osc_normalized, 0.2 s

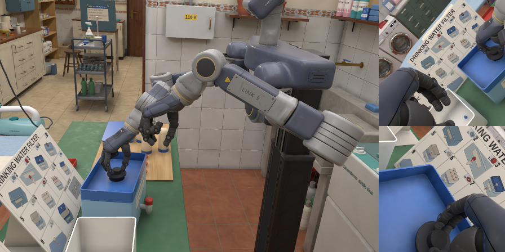R 523 105 178, 0 0 -100, 92 39 0, 23, tips 15 28 124, 24 66 125, 7 66 125, -10 43 56, -22 42 51. L 389 330 387, 1 0 -100, -94 34 -1, 20, tips 15 -29 124, 24 -65 125, 7 -64 125, -10 -40 66, -21 -39 59. Base. Camera 405 1115 740, -11 -92 -37, -99 9 6

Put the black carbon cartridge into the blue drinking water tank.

[0.002, 0.000, -0.072, 0.004, -0.002, -0.006, 0.82, 0.000, 0.000, 0.000, 0.000, 0.000, 0.000, 0.000, 0.000, 0.000, 0.000, 0.000, 0.000, 0.000, 0.000, 0.000, 0.000, 0.000, 0.000, 0.000, 0.000, 0.000, 0.57, 0.000, 0.000, 0.000, 0.000, 0.000, 0.000, 0.000, 0.000, 0.000, 0.000, 0.000, 0.000, 0.000, 0.000, 0.000, 0.000, 0.000, 0.000]
